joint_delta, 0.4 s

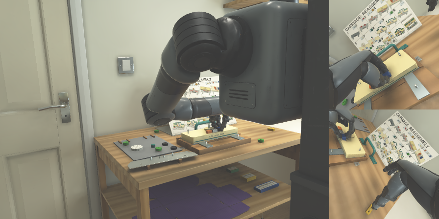R joints 48 109 -69 112 121 -31 -31, 499 -437 125, 0 0 -100, 85 53 0, 96, tips 16 -9 123, 29 103 124, 6 103 125, -18 103 121. L joints 54 10 -80 99 8 -93 95, 474 -165 72, 14 -3 -99, -99 1 -14, 9, tips 17 -33 123, 24 -57 125, 6 -58 124, -14 -43 56. Torso joints 678. Base. Camera -366 546 356, 87 -46 -18, -47 -88 -4

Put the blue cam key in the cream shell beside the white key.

R500501500501500500500499t500500500i500500500m500500500r500501500 L501495519496531493481491t503481494i499512495m500506498r500500500 B500500500
